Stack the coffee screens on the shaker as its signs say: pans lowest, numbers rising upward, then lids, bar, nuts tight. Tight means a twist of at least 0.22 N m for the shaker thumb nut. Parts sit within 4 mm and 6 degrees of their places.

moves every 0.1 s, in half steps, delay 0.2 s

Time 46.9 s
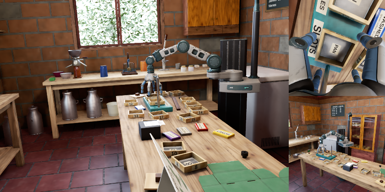C512 R509610788500600500405500532145t500418657i582500658m500582658r418500658e576520776

R473490499500536500500
R473492497500536500500
R473492499500536500500
R477494499499528502500
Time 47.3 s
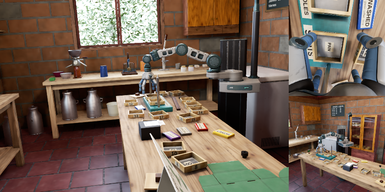C512 R503607788500600500417500555145t500418657i582500658m500582658r418500658e573525777

R487498500499514502500
R498498499500504500500
hold
R500500500
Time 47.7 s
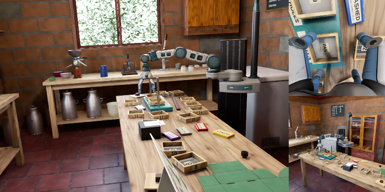C512 R500606788500600500427500568145t500418657i582500658m500582658r418500658e571532778

hold
hold
B503500502
B508500505
B516500509
